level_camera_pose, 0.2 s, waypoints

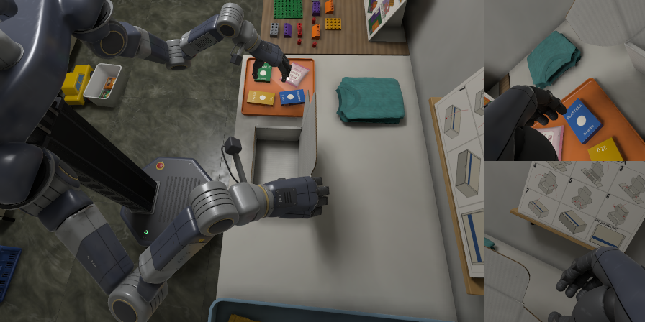R 85 587 184, 28 90 33, 96 -29 -3, 26, tips 15 26 124, 21 67 125, 4 67 125, -13 68 122, -27 70 109. L 32 765 628, 0 100 0, -99 0 14, 80, tips 15 1 124, 21 -94 125, 4 -94 125, -13 -94 122, -28 -96 107. Base. Camera 901, -8 92 39, 100 8 0
R521647296528590533596471497026t500500500i500500500m500500500r500500500l500500500 L508691407500600500401500514080t500500500i500500500m500500500r500500500l500500500 B500500500

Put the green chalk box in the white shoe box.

R522645296530589534595471492026 L506692421501600502401501516080
